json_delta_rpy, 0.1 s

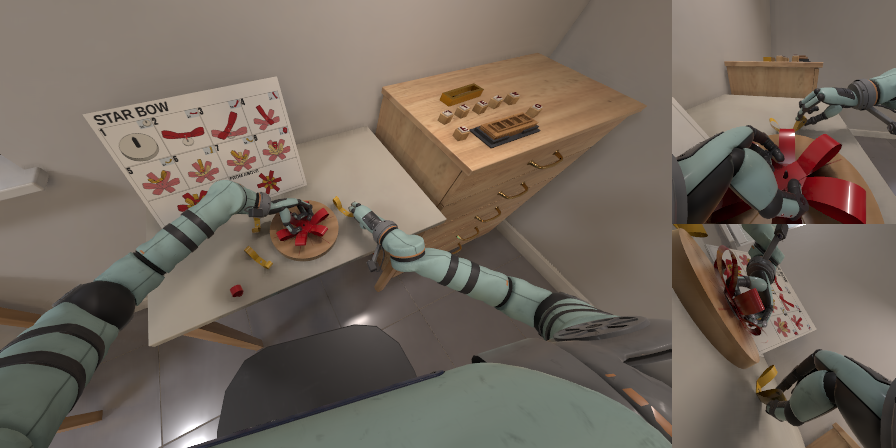R 474 -170 28, 67 5 -74, 64 46 61, 4, tips 13 27 105, 13 51 106, 5 37 63. L 464 -29 28, -54 -46 -71, -65 76 0, 17, tips 16 -18 92, 14 -59 92, 5 -37 56. Base. Camera 132 -19 553, 51 -15 -84, -23 -97 3

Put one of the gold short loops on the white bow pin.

{"right": {"grip": 0.00, "index": {"index_x": 0.5, "index_y": -1.2, "index_z": -0.5}, "middle": {"middle_x": 0.0, "middle_y": 0.1, "middle_z": -1.4}}, "left": {"grip": 0.26, "thumb": {"thumb_x": -0.8, "thumb_y": 0.0, "thumb_z": -1.0}, "middle": {"middle_x": 0.0, "middle_y": 0.2, "middle_z": 1.3}}}
